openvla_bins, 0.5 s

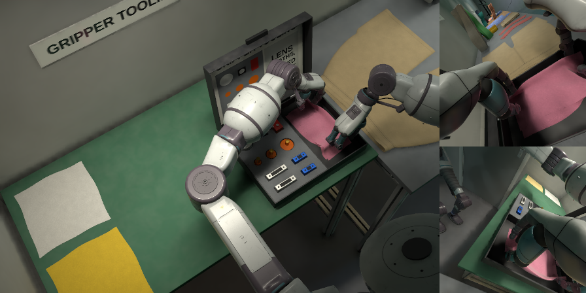R 424 -22 1651, 4 49 87, -83 50 -24, 34, tips 21 30 153, 30 85 154, 6 84 154. L 314 -158 1735, 4 49 87, -84 49 -24, 33, tips 22 -32 153, 30 -86 154, 6 -86 155. Base. Camera 1490, -4 -49 -87

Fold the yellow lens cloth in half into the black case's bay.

135 121 124 128 128 128 73 128 128 128 128 127 128 128 128 128 135 121 124 128 128 128 74 128 128 128 128 128 128 128 128 128 128 128 128
